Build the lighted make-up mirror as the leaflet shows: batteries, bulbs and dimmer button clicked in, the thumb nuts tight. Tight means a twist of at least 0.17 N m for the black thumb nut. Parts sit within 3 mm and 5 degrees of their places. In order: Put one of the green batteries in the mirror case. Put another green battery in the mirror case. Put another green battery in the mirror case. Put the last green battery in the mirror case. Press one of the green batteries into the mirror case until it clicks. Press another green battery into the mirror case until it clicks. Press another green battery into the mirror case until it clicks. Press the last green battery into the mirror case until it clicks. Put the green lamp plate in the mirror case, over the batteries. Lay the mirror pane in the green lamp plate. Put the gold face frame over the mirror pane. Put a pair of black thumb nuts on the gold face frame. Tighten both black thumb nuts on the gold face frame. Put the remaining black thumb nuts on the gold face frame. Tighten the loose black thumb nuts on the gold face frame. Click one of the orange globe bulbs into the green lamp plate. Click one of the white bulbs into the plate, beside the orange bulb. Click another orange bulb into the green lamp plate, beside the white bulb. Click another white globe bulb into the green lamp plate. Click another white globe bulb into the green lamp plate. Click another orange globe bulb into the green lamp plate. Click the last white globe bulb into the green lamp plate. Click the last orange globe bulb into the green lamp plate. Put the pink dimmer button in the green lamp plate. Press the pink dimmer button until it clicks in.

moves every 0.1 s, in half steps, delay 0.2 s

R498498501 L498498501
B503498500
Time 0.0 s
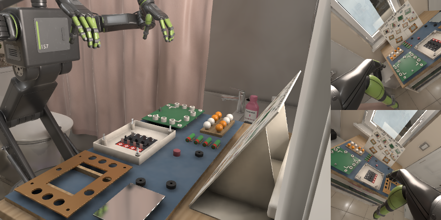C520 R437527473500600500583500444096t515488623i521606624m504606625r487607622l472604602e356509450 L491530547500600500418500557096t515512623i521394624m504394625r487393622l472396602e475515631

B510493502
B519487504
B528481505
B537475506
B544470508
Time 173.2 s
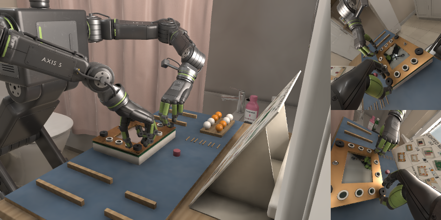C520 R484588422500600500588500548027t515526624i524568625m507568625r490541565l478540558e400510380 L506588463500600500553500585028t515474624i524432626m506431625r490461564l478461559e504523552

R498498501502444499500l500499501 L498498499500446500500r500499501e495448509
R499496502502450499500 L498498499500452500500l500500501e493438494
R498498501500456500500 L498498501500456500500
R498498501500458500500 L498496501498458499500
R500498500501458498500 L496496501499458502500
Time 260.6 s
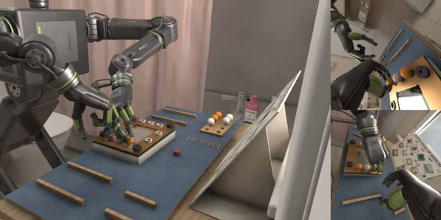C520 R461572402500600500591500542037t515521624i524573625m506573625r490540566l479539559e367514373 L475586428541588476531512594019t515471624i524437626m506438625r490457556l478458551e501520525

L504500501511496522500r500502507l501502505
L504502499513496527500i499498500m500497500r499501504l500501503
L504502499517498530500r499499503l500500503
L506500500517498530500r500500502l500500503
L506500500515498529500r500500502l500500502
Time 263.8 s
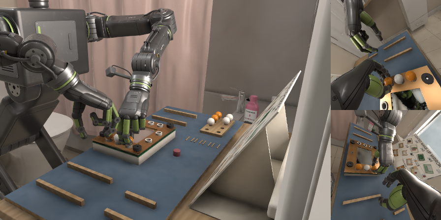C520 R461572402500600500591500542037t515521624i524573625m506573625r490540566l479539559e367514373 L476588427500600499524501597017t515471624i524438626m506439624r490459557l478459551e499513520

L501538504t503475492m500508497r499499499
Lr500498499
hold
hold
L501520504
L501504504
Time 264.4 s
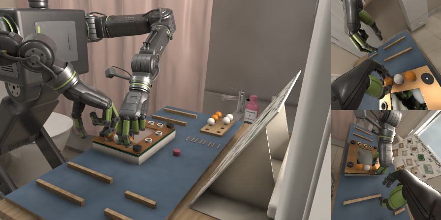C520 R461571403500600500591500542037t515521624i524573625m506573625r490540566l479539559e367514373 L475589427501600498524501597017t514472624i524439625m506440623r490457556l478459551e498513520

L501494504t503477492i498512496m500507497
L499488504
L499488504
hold
Lt502479493m499509496
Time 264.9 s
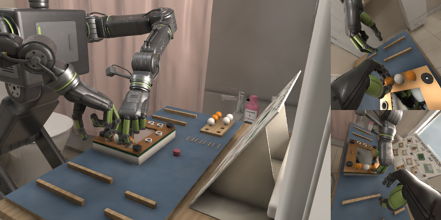C520 R461572402500600500591500542037t515521624i524573625m506573625r490540566l479539559e367514373 L476588427500600500524500597017t515470624i524438625m506439624r490457556l478459551e499512520

hold
Lt501484495i498510497m500507497
L499490502t500495499i499503499m500502499
L499488502t500501500i500499500m501499500
L499484502t500503500i500496500m500497500
L499482504t500505500i500494500m500493501
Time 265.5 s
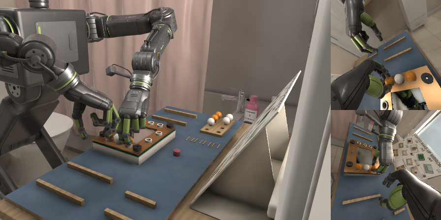C520 R461572402500600500591500542037t515521624i524573625m506573625r490540566l479539559e367514373 L476587427500600500524500597017t515470624i524438626m506439624r490457556l478459551e499512520

L506478510t500511500i500488500m500488501r500502504l500501501
L516474519500498500500m500489501l500502505
L541480540500492500500r500502507l500501504e510490538
L565492559500488500500t500502501r500500504l500501503e515492560
L576498571500486500500r500500504l500500502
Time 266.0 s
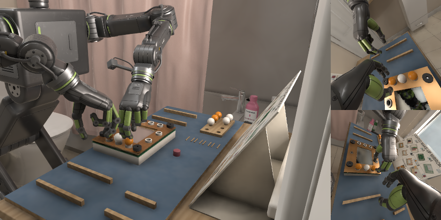C520 R461572402500600500591500542037t515521624i524573625m506573625r490540566l479539559e367514373 L477582429500600500524500597037t515480624i524427625m506428625r490458559l478460553e499510523

L580500572500486500500
L580500572502486501500l501500502
L580498572502486501500r500500502e505512572
L578498571500486500500l500500502e501506565
L580498572500486500500r500501501l500500502
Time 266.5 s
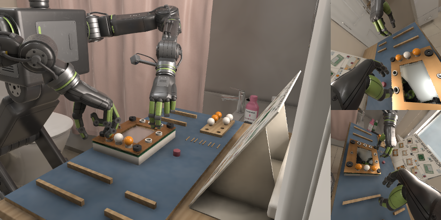C520 R461572402500600500591500542037t515521624i524573625m506573625r490540566l479539559e367514373 L500581448500600500510500599042t515482625i524425625m506425625r490459564l478460557e503511547

L580498572500486500500
L580500572500486500500
L580498570500484500500e494512546
L580498570500486500500e494510538
L578496569501486498500e492508535
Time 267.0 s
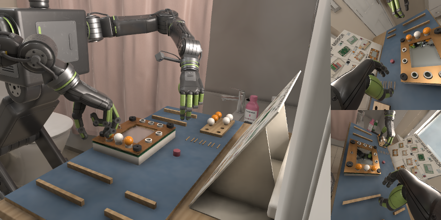C520 R461572402500600500591500542037t515521624i524573625m506573625r490540566l479539559e367514373 L520581465500600500498500600042t515482625i524425625m506425625r490460566l478461560e502514560

L577502569501486498500
L565516559500488500500
L549534547500490500500
L528542526
L508540508
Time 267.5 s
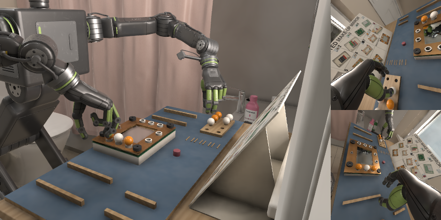C520 R461572402500600500591500542037t515521624i524573625m506573625r490540566l479539559e367514373 L541583482500600500485500599042t515482625i524425625m506425625r490460566l478461560e501518570

L498522499
hold
L498498499
hold
L498500501t500493500i500506500m500506500
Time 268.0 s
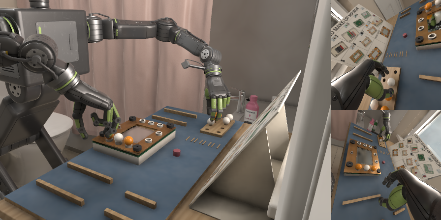C520 R461572402500600500591500542037t515521624i524573625m506573625r490540566l479539559e367514373 L545591485500600500483500599042t515482625i524425625m506425625r490460566l478461560e501523570

L498508501t500487500i500512500m500512500
L497518503t500487500i500512500m500512500
L498518501502500501500t500496499i500502499m500502499
L498514501t501489497i499505499m500505498r500500498l500500498
L498506501500500500500t500496499i499503500m500503500r499500500l501500500e501496496
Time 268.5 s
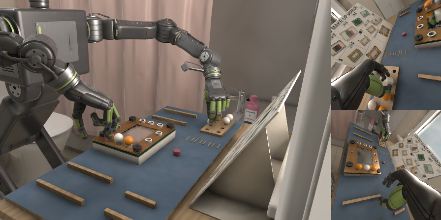C520 R461572402500600500591500542037t515521624i524573625m506573625r490540566l479539559e367514373 L544594486500600500483500599018t515470625i524436626m506436626r490460566l478461560e501524570

Lt501488497i499508499m500508499r500500498l501500498
Lt502480493i499511496m499511496r500500497l500500497
Lt502477492i499511496m499511495l500500497
L499498502m499511495r500500497l500500498
L498490501r500500497l501499498
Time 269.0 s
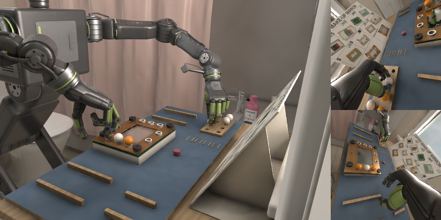C520 R461572402500600500591500542037t515521624i524573625m506573625r490540566l479539559e367514373 L544595485500600500483500598016t515468624i524438625m506437625r490460563l479460557e501523569

L498474501t503478492l501499498
L495456496i498511497r500499497l500499498
L478444482501504498500
L458442466502508494500m500512495r500499498l500500498
L439462450500512492500
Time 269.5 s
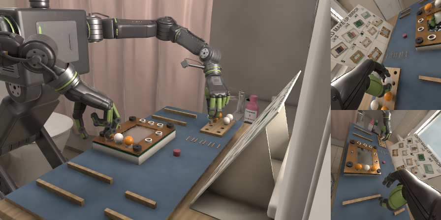C520 R461572402500600500591500542037t515521624i524573625m506573625r490540566l479539559e367514373 L543587484501600500484500599015t515467624i525438625m505437625r490459558l479459553e501520570

L426484438500516492500t503480493m500511495r499499498l500499498e505474472
L421498435501518490500t503481494i497510497e506472462
L421498433501516490500t503482494r499499499
L421498435501516490500t503483494m500510495r500498499
L422496435499516489500t502484495i498509497
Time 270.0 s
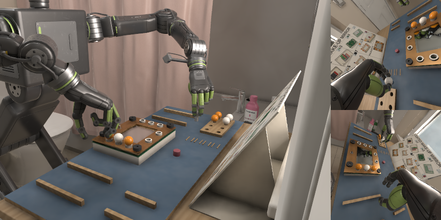C520 R461572402500600500591500542037t515521624i524573625m506573625r490540566l479539559e367514373 L526582470509600501496500600015t515467624i524437626m506437626r490458556l478458551e501513565

L422498437499516489500m500509496r500499500e504480439
L422498437498516491500e502478434
L422498437498516491500
L424500438498516491500
L426498438498516491500
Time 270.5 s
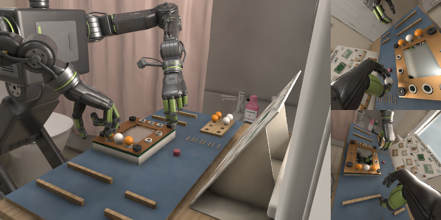C520 R461572402500600500591500542037t515521624i524573625m506573625r490540566l479539559e367514373 L506582452518598498511500599015t515468624i524437626m506437626r490457556l478458551e502507550

L430500444498514491500
L449504461498512493500
L469506477497508495500e494502467
L488504492
hold
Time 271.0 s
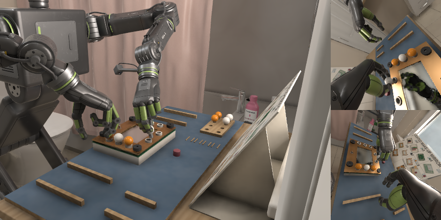C520 R461572402500600500591500542037t515521624i524573625m506573625r490540566l479539559e367514373 L488583437525597494524499597015t515468624i524437626m506437626r490457556l478458551e501507532

hold
hold
L497498503
hold
L497500503
L497504503499500502500
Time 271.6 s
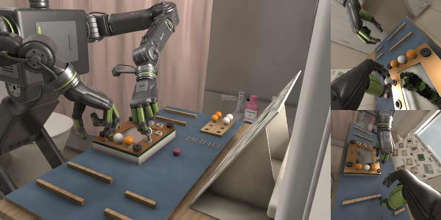C520 R461572402500600500591500542037t515521624i524573625m506573625r490540566l479539559e367514373 L488584437525597494524500597015t515468624i524437626m506437626r490457556l478458551e501507531

L497504503501500504500
L499504502502500507500
L506504502504500516500
L512504501507500527500
L515502500506500531500
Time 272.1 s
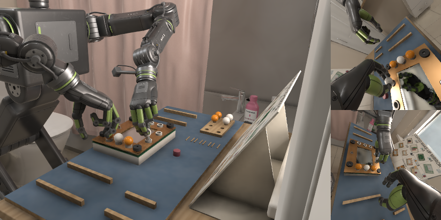C520 R461572402500600500591500542037t515521624i524573625m506573625r490540566l479539559e367514373 L487585437523597495525500597015t515468624i524437626m506437626r490457556l478458551e501508531

L513502499505500528500
L506502502503500518500
hold
hold
L498506501
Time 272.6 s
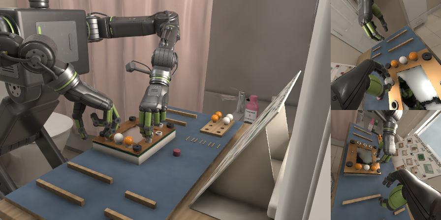C520 R461572402500600500591500542037t515521624i524573625m506573625r490540566l479539559e367514373 L489586436500600500525500597015t515468624i524437626m506437626r490457556l478458551e502515532

L499516502
L501522502
L501530504i499509497m500510496e499508489
L501536504t502481493i498510496m500510495e499510489
L499540504t503476491i498511496m500511495e500518494
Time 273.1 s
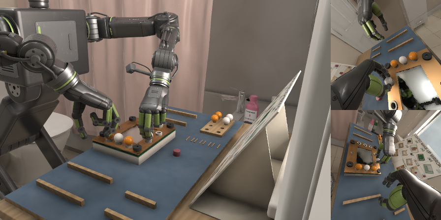C520 R461572402500600500591500542037t515521624i524573625m506573625r490540566l479539559e367514373 L489587436500600499524501597016t514468624i523438625m506438625r490457556l478458551e502517532

L501540504t503474491
hold
Li498511497
hold
L500536506
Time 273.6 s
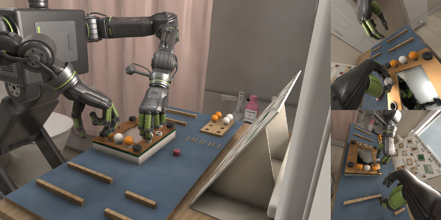C520 R460571403500600500591500542037t515521624i524573625m506573625r490540566l479539559e367514373 L489588436500600498524501597016t514470624i523439624m506439624r490457556l478458551e502516531

L500520506
L500504506
L501494504t503476492i498510497m500510496
L499488502
L499486502
Lt502478492
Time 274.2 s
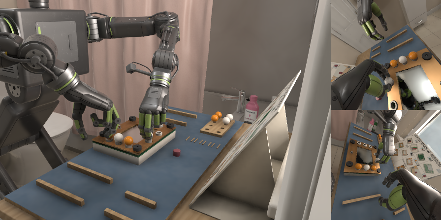C520 R461572402500600500591500542037t515521624i524573625m506573625r490540566l479539559e367514373 L489587436499600501525500597015t515468624i523438625m506438625r490457556l478458551e502516532

Lt502480493
Lt502482494i499510496m500510495
Lt501487496i499507497m500508496
Lt500496499i500502499m500503499
L499490504t500501500i500497501m500497501
L499494504t500506501i500493502m500493502
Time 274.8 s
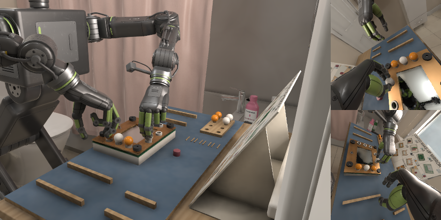C520 R461572402500600500591500542037t515521624i524573625m506573625r490540566l479539559e367514373 L489586436500600500524500597012t515467624i523440624m506440624r490457556l478458551e502515532

L501488504t500509501i500492501m500492501
L508482510500498500500t500514500i500488500m500488500r500500503l500501501
L519478520500496500500t500511500r500502506l501502505
L545484539500492500500r500504505l500501504
L568494556500488500500m501498500r500502505l500500504e507502552
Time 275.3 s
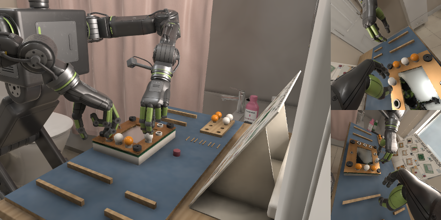C520 R461572402500600500591500542037t515521624i524573625m506573625r490540566l479539559e367514373 L492582438500600500523500597037t515479624i524427625m506427626r490458559l478459553e502513535

L578500563500486500500r500499503l500501504e505504557
L582498564500486500500r500499503e503510557
L579500565500486500500r500500502l501501503e501510550
L580498563500486500500
L580498563500486500500r500501501
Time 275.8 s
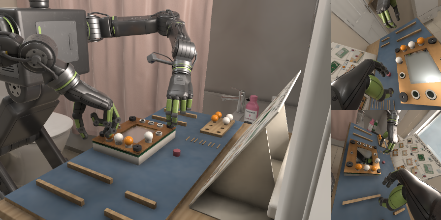C520 R461572402500600500591500542037t515521624i524573625m506573625r490540566l479539559e367514373 L510581452500600500512500599042t515481624i524425625m507425626r490459564l478461558e504514547

L580498563501486498500
L581500566501486498500
L580498563500486500500e497508526
L580498563502486501500e497508520
L580498563500486500500e498508514
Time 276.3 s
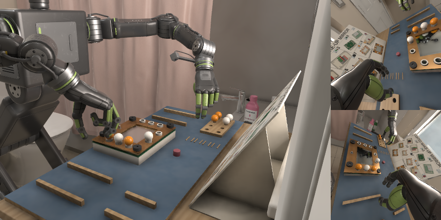C520 R461572402500600500591500542037t515521624i524573625m506573625r490540566l479539559e367514373 L533581468500600500499500600042t515481624i524425625m507425626r490460566l479461560e503518559

L580500563500486500500
L577502561501486498500
L563518550501488498500
L548534538500490500500
L523540521
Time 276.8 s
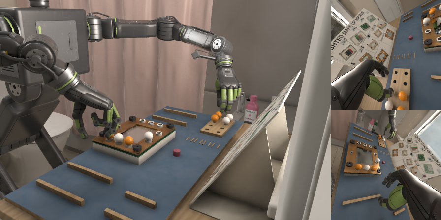C520 R461572402500600500591500542037t515521624i524573625m506573625r490540566l479539559e367514373 L554582485500600500486500599042t515481624i524425625m507425626r490460566l479461560e502521563

L506536508
L498520499501500498500
hold
L498498501
hold
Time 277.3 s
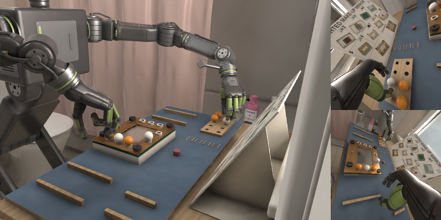C520 R461572402500600500591500542037t515521624i524573625m506573625r490540566l479539559e367514373 L559591488500600500483500598042t515481624i524425625m507425626r490460566l479461560e502527562

L499500502t500494500i500506500m500506500
L499508502t500488500i500512500m500512500
L498516501t500489500i500512500m500513500
L498518501t500491500i500506500m500506500
L498514501t500497500i500504500m500504500
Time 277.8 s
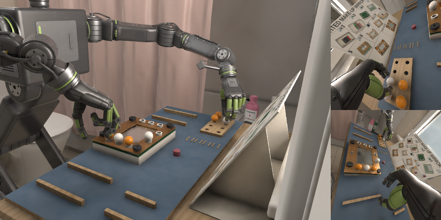C520 R461572402500600500591500542037t515521624i524573625m506573625r490540566l479539559e367514373 L559592489500600500483500598025t515474624i524433626m507433626r490460566l479461560e502528562

Lt500501500i500501500
Lt501494498i499506498m499506498r500500499l500500499
Lt502484495i498509497m499509496r500500497l500500497
Lt503478492i498511496m499510495l501500497
L498498501r500500497
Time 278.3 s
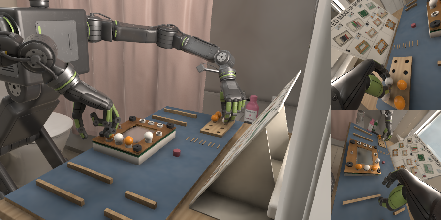C520 R461572402500600500591500542037t515521624i524573625m506573625r490540566l479539559e367514373 L559594488500600500483500598017t515470624i524438625m506439625r490460565l479461559e502529561

L498490501i499511497m500512495r500500497l501499497
L498474501t502480493e502478499
L494456500i498512496r500500497l500500498e500470506
L475444487501504496500r500499497l500500498
L452444472502510494500t501487496i498508497m500509496l500500498
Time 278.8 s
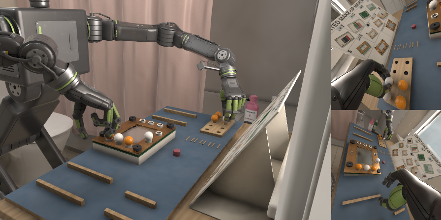C520 R461572402500600500591500542037t515521624i524573625m506573625r490540566l479539559e367514373 L559591488500600500483500598015t515468624i524438626m506438626r490460561l479460555e503527561

L431462458500514492500t501488496m500508496r500499498l500499498
L418484451500514492500t501488497r500499498
L412496449500516492500t501487496l500499499e501480498
L413498447501516490500e500476494
L411498446501516490500t501485496r499499499l500499499e502478484
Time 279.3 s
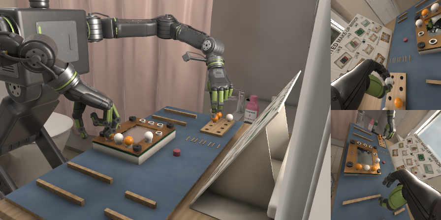C520 R461572402500600500591500542037t515521624i524573625m506573625r490540566l479539559e367514373 L543582479507600500493500600016t515470624i524439625m507439625r490459557l479459552e502520566

L410498448500516492500e504482478
L412498449498518491500e504480472
L413498447498518491500
L412500449499516489500
L412496449499516489500
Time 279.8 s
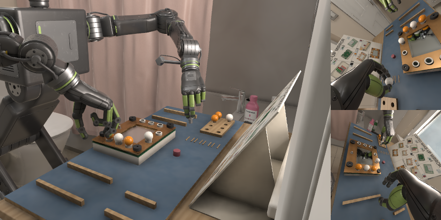C520 R461572402500600500591500542037t515521624i524573625m506573625r490540566l479539559e367514373 L520582465516599499509500600016t515470624i524439625m507439626r490458556l478458551e502513562

L416498452498516491500
L423500456498514493500
L443504468497510495500e500494461
L465508482497506495500
L483504493499504498500
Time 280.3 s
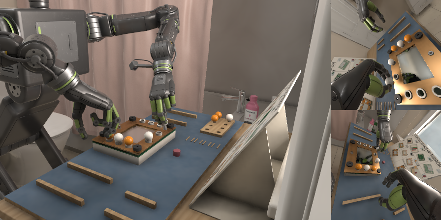C520 R461572402500600500591500542037t515521624i524573625m506573625r490540566l479539559e367514373 L498582451524597495523500597016t515469624i524439625m507439626r490458556l478458551e503510550

hold
hold
hold
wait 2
L498500501
L497502503
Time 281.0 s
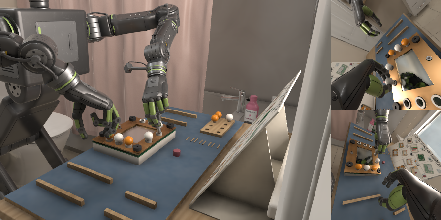C520 R461572402500600500591500542037t515521624i524573625m506573625r490540566l479539559e367514373 L495583449525597494525500597016t515470624i524439625m507439626r490458556l478458551e503509546

L497504503
L499504504501500502500
L499504502502500507500
L506504500503498518500
L511504499507498527500
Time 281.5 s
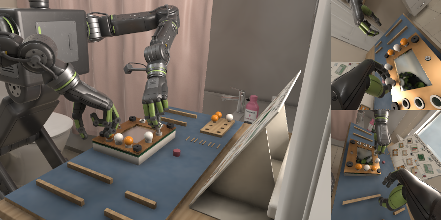C520 R461572402500600500591500542037t515521624i524573625m506573625r490540566l479539559e367514373 L495585450524597494525500597016t514469624i524439625m507439626r490458556l478458551e503510546

L513502499508500531500
L513502499505502528500
L508502502502500515500
L501500502501500504500
Lt503484495m499509496r500499500
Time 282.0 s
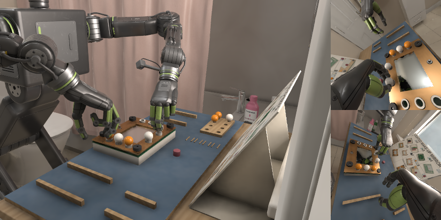C520 R461572402500600500591500542037t515521624i524573625m506573625r490540566l479539559e367514373 L497586449501600500525500597016t514469624i524439625m507438626r490458556l478458551e504516545

hold
Lt503483495m499510496
L499506502t502483494i498509497
L499516504t502482494
L499522504e500506492
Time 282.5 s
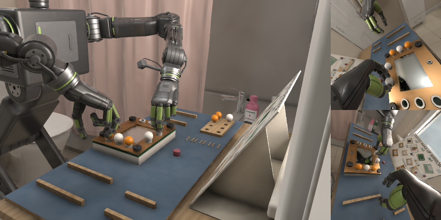C520 R461572402500600500591500542037t515521624i524573625m506573625r490540566l479539559e367514373 L497586449500600500525500597015t515469624i524438625m506439626r490457556l478458551e504517545

L501530504t502480493i499510497m500510495
L501538504t502477492i498512496m500511495
L500542506t502476492
L500542506i498512496m500511495
hold
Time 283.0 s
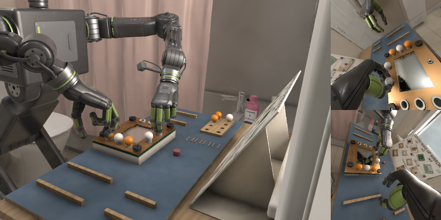C520 R460571403500600500591500542037t515521624i524573625m506573625r490540566l479539559e367514373 L497588449501600498524501597015t515470624i524439625m506441625r490457556l478458551e504517544

hold
L500522506
L500506506
L501496504t502477492i498511496m500510495
L499488504
L499488504
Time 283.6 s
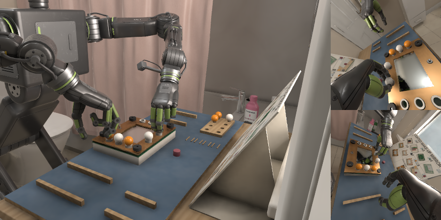C520 R461572402500600500591500542037t515521624i524573625m506573625r490540566l479539559e367514373 L497587449500600500525500597015t515469624i524439625m506440625r490457556l478458551e504517544

Lt502479493m499512495
hold
Lt502480493i497511496m500512494
Lt501486496i498508498m500508496
L499490502t500495499i500503500m500503499
L499488504t500501500i501499500m500499500
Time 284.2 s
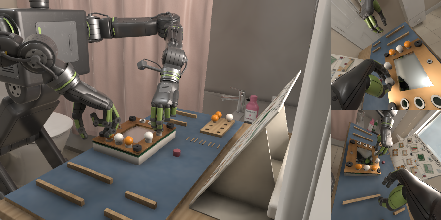C520 R461572402500600500591500542037t515521624i524573625m506573625r490540566l479539559e367514373 L497587449500600500525500597015t515469624i524438625m505439626r490457556l478458551e504517545

L499486504t500503500i500497500m500496501
L501486504t500507500i500494499m500492500
L509482511500498500500t500513501i500488500m500485500r500502503l500502504
L523480523500494500500i500489500r500502507l500501503
L544486543500488500500r500500505l501502506e499496541
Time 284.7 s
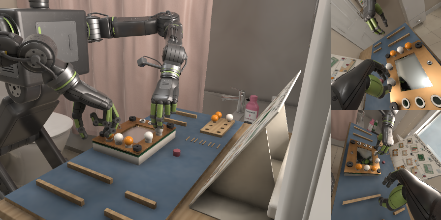C520 R461572402500600500591500542037t515521624i524573625m506573625r490540566l479539559e367514373 L497584449500600500525500597020t515471624i525436625m506436626r490457556l478458551e504515545

L566494562500484500500i499497500m501498499r500500502e497500557
L577498573500482500500r500500502l500500503e494502559
L579500574499482502500l500500502e492506558
L579498574500482500500r500500502
L579498574500480500500r500500502
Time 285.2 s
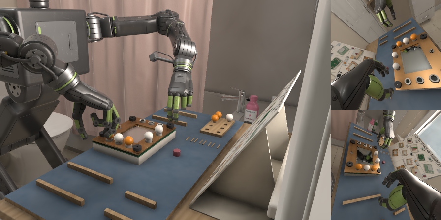C520 R461572402500600500591500542037t515521624i524573625m506573625r490540566l479539559e367514373 L514581463500600500512500599042t515482625i524425625m506424625r490459563l478461558e502515561

L580500572500480500500l501500501
L580498572502482501500
L578498571502482501500r500501501e493508525
L576500571501480498500e494504521
L566516562501484498500e496512513
